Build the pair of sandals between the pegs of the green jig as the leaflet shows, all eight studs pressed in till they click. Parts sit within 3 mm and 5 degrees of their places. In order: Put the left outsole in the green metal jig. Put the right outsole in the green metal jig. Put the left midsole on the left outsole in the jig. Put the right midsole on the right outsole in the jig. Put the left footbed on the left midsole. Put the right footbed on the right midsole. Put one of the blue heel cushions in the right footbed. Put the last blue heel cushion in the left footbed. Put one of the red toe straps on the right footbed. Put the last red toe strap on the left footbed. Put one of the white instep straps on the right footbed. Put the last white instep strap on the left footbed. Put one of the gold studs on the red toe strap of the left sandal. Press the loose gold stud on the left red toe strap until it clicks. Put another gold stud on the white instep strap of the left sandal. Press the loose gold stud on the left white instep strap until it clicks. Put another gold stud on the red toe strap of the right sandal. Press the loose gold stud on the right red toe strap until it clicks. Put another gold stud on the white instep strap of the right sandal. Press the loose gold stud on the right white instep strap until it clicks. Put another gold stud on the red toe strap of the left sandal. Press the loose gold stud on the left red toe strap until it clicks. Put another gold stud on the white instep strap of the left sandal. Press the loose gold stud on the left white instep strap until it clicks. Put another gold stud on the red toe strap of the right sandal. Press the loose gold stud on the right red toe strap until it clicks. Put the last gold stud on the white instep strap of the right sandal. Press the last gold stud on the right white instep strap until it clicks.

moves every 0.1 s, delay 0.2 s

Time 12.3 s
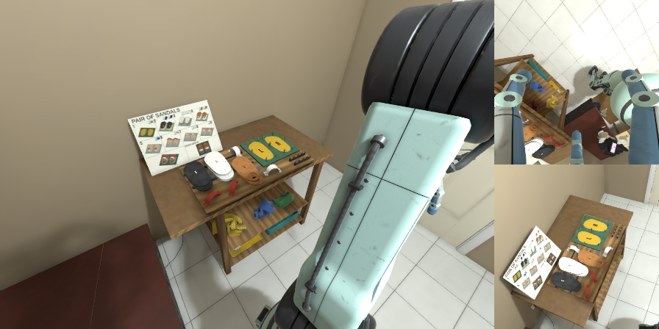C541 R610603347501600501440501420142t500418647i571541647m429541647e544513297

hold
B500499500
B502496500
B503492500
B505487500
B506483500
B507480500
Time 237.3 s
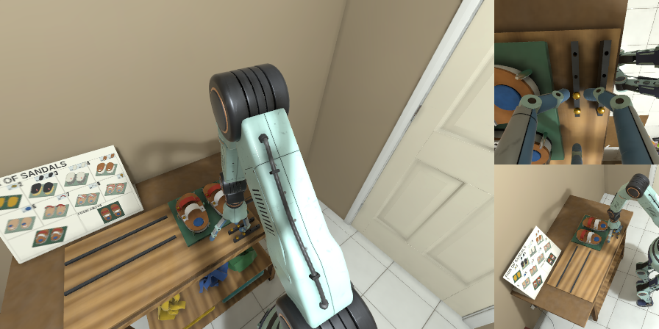C541 R490675362500600501504501400080t500479647i518510647m412551635e501533326

Rt500502500i498499500
hold
Rt500502500
Rt500502500i498499500
Rt500502500
Rt500503500i498499500
Rt500503500i498499500
Rt500503500
Ri498499500
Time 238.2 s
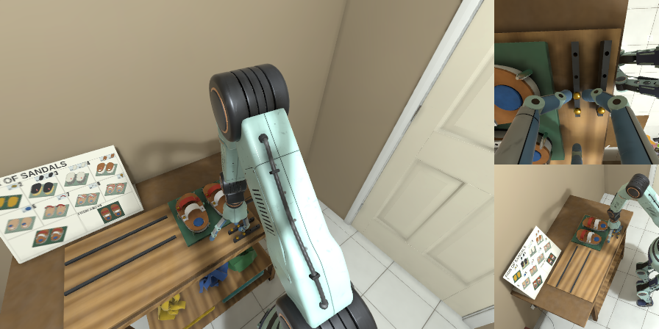C541 R490675362500600501504501400074t500485647i515508647m412551635e501533326

Ri498499500
hold
Rt500502499i498499499
Ri497498499
R500498500t500503498
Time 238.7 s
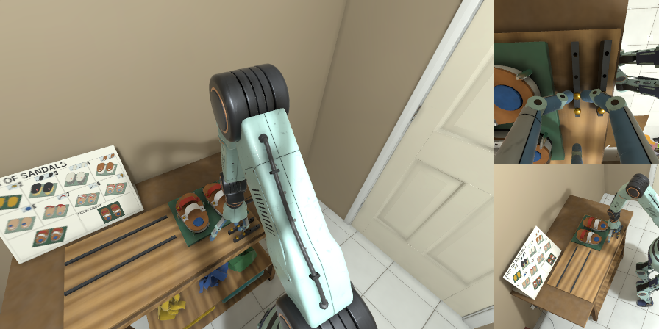C541 R490675362500600501504501400072t500486647i514508647m412551635e501533326

R500487500t500503499
R500474500
R499463500t500501500i498497499
R497458502i498496498
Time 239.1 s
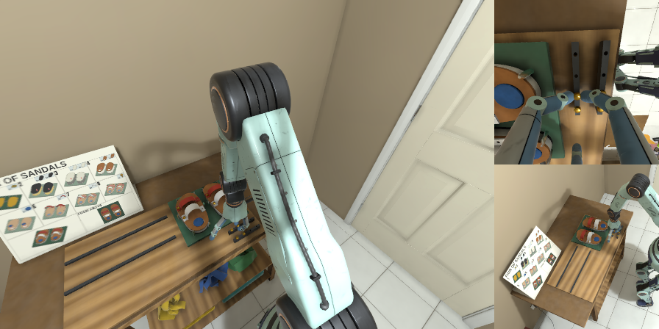C541 R490671362500600501503501400071t500487646i513508647m412551635e503529322

R489464508
R482476513499499500500
R486488510
hold
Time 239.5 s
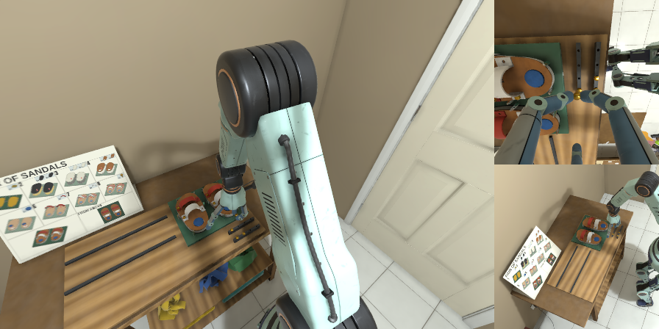C541 R487656363500600501504501400071t500486647i513507647m412551635e506523314

hold
hold
R490500507
R479500514
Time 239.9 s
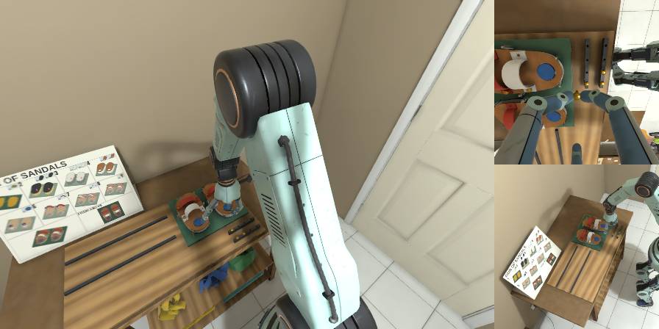C541 R484653366500600500504500400071t500486647i513507647m412551635e505523314

R471500520500499500500
R464500525
R461500527501499500500
R460501528
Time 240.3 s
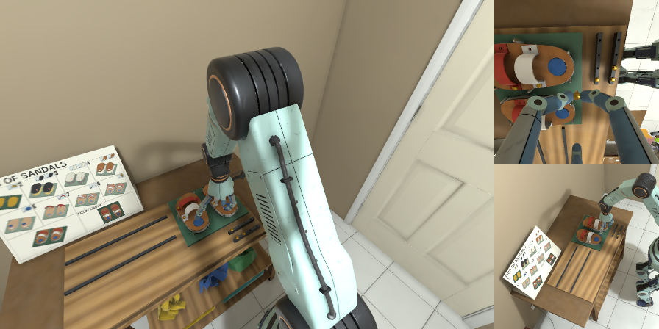C541 R476653371500600500505500400071t500486647i513507647m412551635e502526317

R460502528500499500500
R462505526
R464514524500499501500
R470521521501499501500
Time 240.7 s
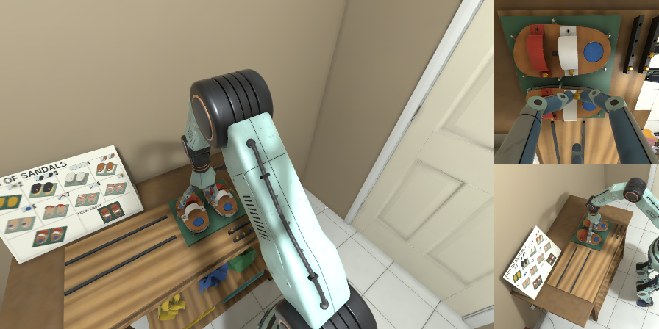C541 R459653383501600500506500400071t500486647i513507647m412551635e494536325

R481522514
R490519507
R497510502
hold
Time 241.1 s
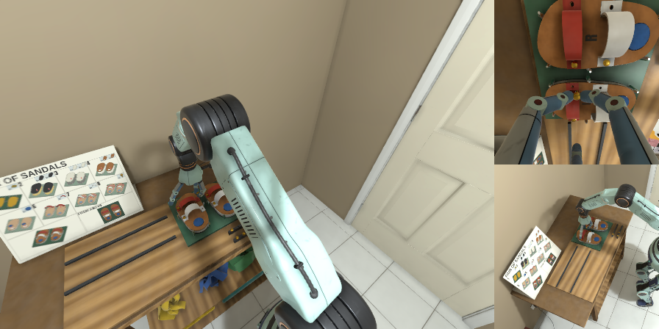C541 R446661392501600500507500400071t500486647i513507647m412551635e486548332

R500501500
hold
hold
R500503500500500502500
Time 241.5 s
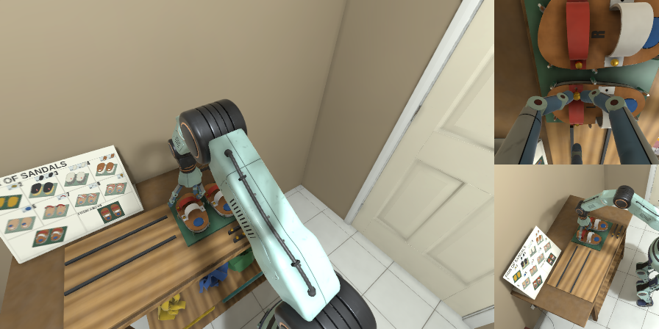C541 R445663392500600501507501400071t500486647i513507647m412551635e485550333

R499506500501500503500
R499505500
R499504499500500501500
R499504499
